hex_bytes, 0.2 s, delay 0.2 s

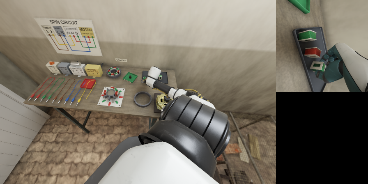R 151 648 660, 47 86 19, -37 0 93, 12, tips 15 27 124, 15 64 125, 6 44 74, -10 40 66, -21 39 59. Base. Head -49 52. Camera 685, 0 79 61, 100 0 0

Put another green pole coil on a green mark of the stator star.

7917F76967F78087E7FFF8008008008008008008018037DE8017FF7DD80180D7EF800800800800800
